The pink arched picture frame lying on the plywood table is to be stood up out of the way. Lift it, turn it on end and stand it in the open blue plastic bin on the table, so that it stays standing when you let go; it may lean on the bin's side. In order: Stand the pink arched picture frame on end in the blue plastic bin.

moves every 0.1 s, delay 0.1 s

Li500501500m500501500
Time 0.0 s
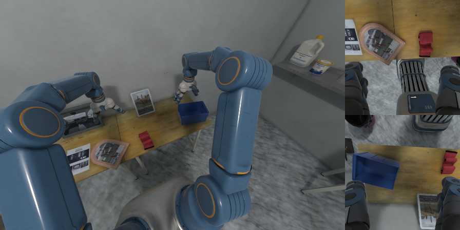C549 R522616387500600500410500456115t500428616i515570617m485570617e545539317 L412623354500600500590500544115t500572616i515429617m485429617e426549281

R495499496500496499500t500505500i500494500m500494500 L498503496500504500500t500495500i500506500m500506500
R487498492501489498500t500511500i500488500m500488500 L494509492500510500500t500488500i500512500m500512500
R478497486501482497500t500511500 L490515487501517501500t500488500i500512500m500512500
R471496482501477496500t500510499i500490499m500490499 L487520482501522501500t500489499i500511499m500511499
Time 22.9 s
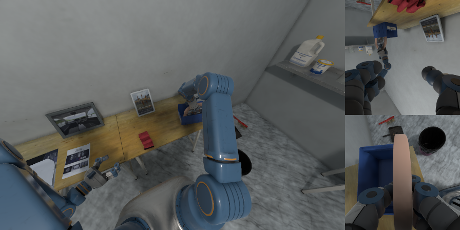C549 R545656404547586519512515402000t500488616i516508620m485510621e538562335 L422652298548517586413500549060t500542616i515460617m485460617e396567269

hold
R500500500t500515489i500487493m500485492
Rt500504495i500498497m500496496
Rt500490499i500512499m500512499
Rt500484500i500517497m500517497
Rt500483501i500520497m500518498
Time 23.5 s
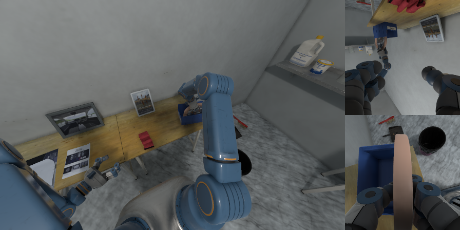C549 R545656404547586519512515402001t500486615i516509620m485511620e538562335 L422652298548517586413500549060t500542616i515460617m485460617e396567269

Rt500488500i500516499
Rt500495500i500510500m500508499
Ri500504501
hold
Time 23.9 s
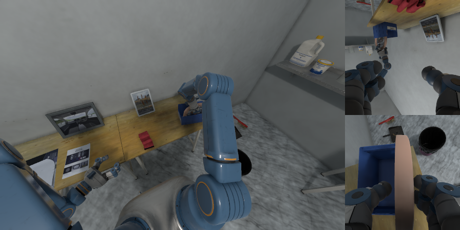C549 R545656404547586519512515402033t500471616i516526617m485526618e538562335 L422652298548517586413500549060t500542616i515460617m485460617e396567269

hold
R499495499t500495500i500505500m500505500
R497487497t500489500i500511500m500511500
R494476495t500487500i500513500m500512500
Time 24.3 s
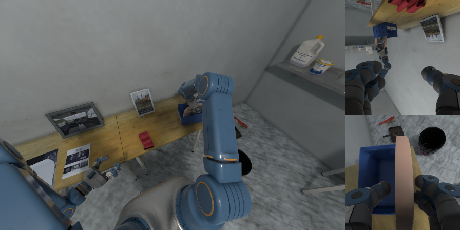C549 R544655404547586519512515402037t500469616i516529618m485529617e538562334 L422652298548517586413500549060t500542616i515460617m485460617e396567269

R492464493t500490500m500510500
R490458491
R490457489
R490459484
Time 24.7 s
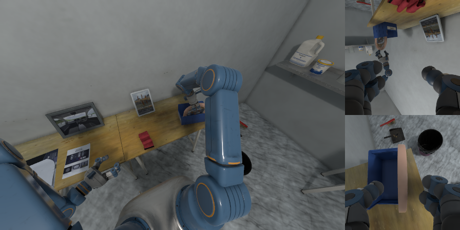C549 R541639400547586519512515402058t500459616i516540618m485540617e538553329 L422652298548517586413500549060t500542616i515460617m485460617e396567269

R490463477
R491469470
R493477464
R494484463
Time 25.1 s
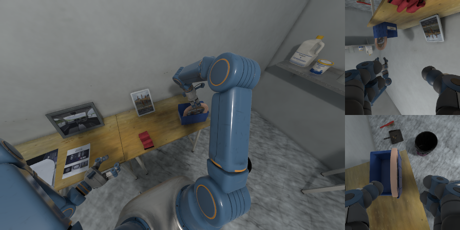C549 R536624389546586520513515402060t500458616i516541618m485540617e540541319 L422652298548517586413500549060t500542616i515460617m485460617e396567269

R495489468
R497494477
R499497489
hold
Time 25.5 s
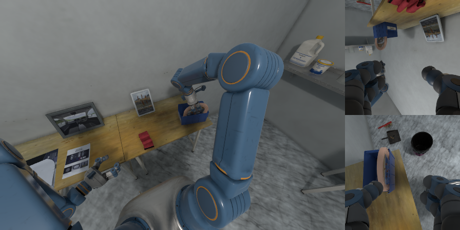C549 R535620377547586520513515402060t500458616i516541618m485540617e543533310 L422652298548517586413500549060t500542616i515460617m485460617e396567269

hold
hold
hold
hold
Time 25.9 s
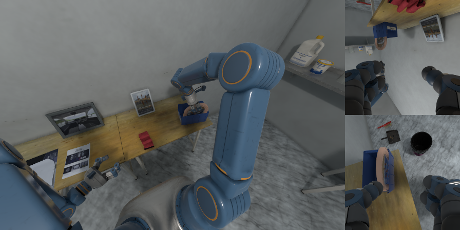C549 R535620377547586519512515402060t500458616i516541618m485540617e543533310 L422652298548517586413500549060t500542616i515460617m485460617e396567269

hold
hold
hold
hold
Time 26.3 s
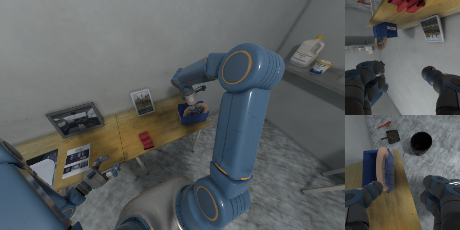C549 R535620377547586519512515402060t500458616i516541618m485540617e543533310 L422652298548517586413500549060t500542616i515460617m485460617e396567269

hold
hold
hold
hold
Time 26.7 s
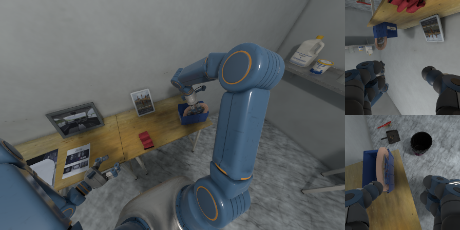C549 R535620377547586519512515402060t500458616i516541618m485540617e543533310 L422652298548517586413500549060t500542616i515460617m485460617e396567269

done
